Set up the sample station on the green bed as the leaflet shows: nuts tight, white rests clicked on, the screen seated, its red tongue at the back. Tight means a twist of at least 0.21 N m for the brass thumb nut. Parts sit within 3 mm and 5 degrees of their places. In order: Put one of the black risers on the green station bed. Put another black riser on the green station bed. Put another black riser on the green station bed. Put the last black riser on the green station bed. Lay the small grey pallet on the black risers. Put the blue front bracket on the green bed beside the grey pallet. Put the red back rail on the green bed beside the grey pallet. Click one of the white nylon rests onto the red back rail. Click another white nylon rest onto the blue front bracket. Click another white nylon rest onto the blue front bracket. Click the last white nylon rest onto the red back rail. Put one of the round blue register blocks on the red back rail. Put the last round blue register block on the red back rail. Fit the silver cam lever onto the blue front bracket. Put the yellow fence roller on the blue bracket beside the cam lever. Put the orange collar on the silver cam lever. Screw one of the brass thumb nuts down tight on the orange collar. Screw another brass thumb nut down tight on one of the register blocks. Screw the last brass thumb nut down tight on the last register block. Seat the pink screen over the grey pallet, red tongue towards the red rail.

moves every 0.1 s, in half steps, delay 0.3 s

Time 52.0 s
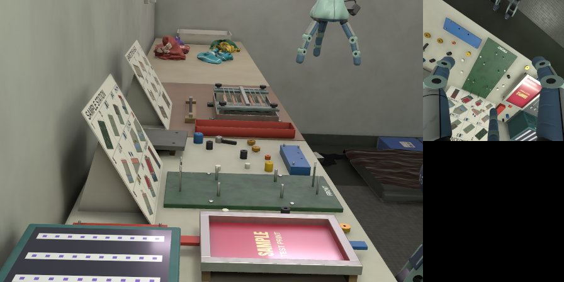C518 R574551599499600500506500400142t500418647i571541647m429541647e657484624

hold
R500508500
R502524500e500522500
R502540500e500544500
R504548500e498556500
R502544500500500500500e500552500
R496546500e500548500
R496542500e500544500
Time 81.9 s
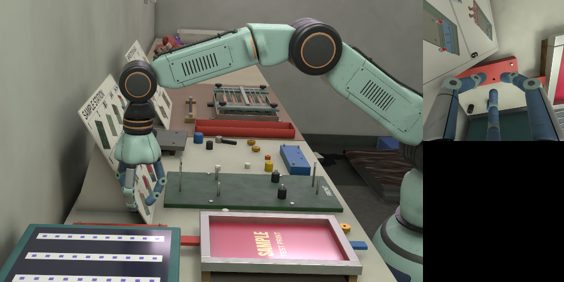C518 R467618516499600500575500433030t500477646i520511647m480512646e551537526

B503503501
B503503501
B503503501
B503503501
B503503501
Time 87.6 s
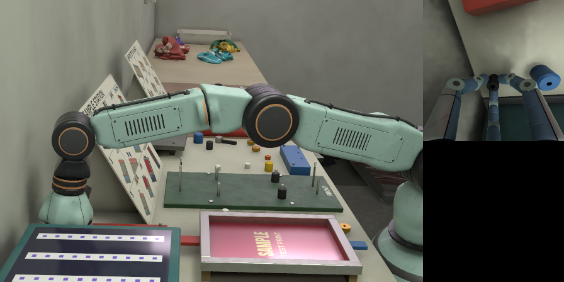C518 R436635478488599496578507438020t500482646i515509647m484509647e528566499

Rt500515492i480488486m520489487
Rt500516491i479488485m521489486
Rt500510495i485492491m514492492
R502496500i485493492
R512478497500502500500
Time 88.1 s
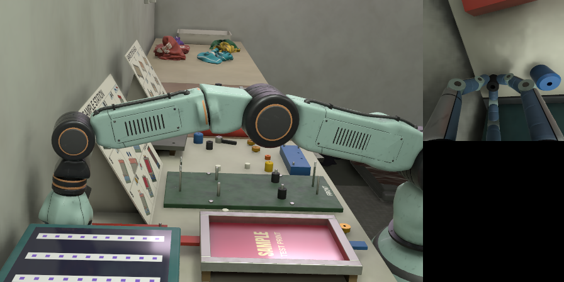C518 R436635478488599496578507438016t500483646i513507646m486508646e528566499

R524460497500506500500
R550456513500514500500
R572464534500518500500
R578474554500518500500t500512494i483492490m515491491
R576482568500516498500t500514493i481491488m517490489
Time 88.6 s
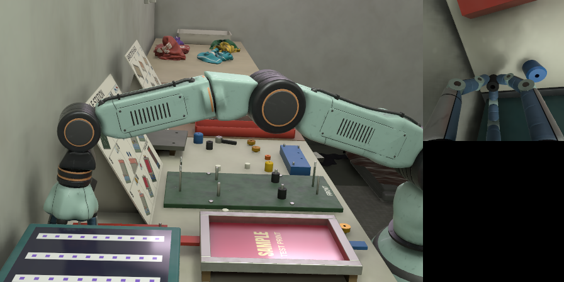C518 R439631478488599496577507437016t500483646i513507646m486508646e531559498

R571486579502514498500t500515492i479490487m519489488
R565488583502512498500
R561490584500512498500
R557492584500512498500
R556492587502512498500t500513494i481491489m517490490
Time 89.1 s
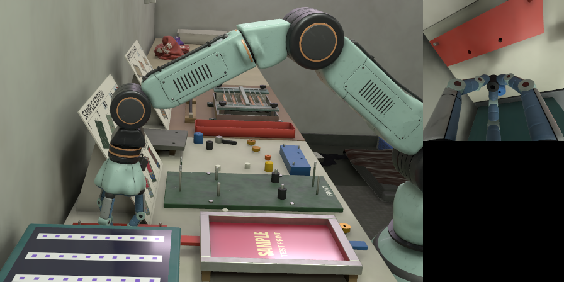C518 R458624493487599498566507425015t500484646i513507646m486508646e546530505

R556492591502510498500t500515493i479490487m519489488
R556494589500510498500
R554494589500510500500
R554494589502510500500t500513494i481491489m517490490
R554494589502510498500t500514493i480491488m518489489
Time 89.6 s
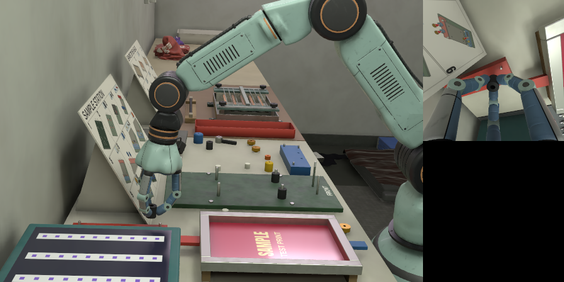C518 R476622519487599499557507418015t500484646i513507646m486508646e558518514

R554494589502510498500t500515492i479490487m519489488
R552494589502510500500
R554494589500510500500
R556494589500512498500t500513494i481491489m517490490
R558494588502512498500t500512494i482492490m516490491
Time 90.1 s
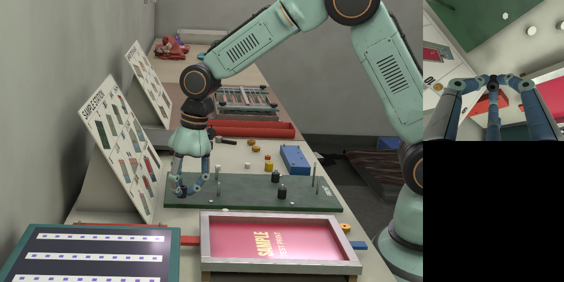C518 R490620543487599500549507413015t500484646i513507646m486508646e567511521

R555494585502510500500t500513493i481491488m517490489
R550496573502510500500t500515492i479490487m519489488
R545500560502510498500t500510495i484493491m514492492
R526508533t500511494i483492490m516491491
R507518513t500510496i485494492m514492493
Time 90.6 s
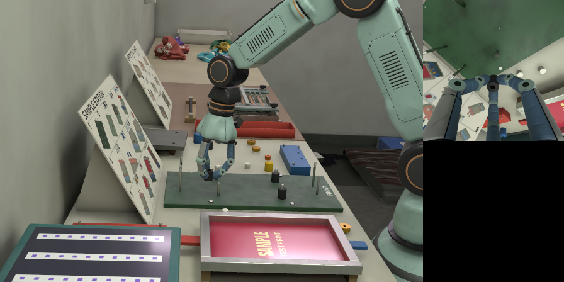C518 R506619567487599501540507409015t500484646i513507646m486508646e574508527

R500516502
Rt500510495m514492492
hold
hold
hold
